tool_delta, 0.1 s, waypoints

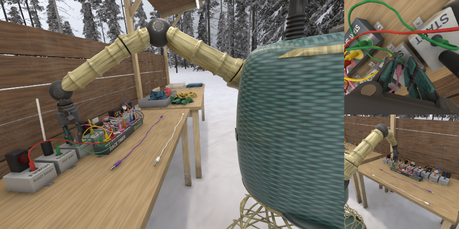R -481 277 740, -5 99 13, -93 0 -36, 25. Base. Camera 368, -2 26 97, 100 9 0

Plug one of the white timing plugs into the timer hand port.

R503500489500499500505 B500500500
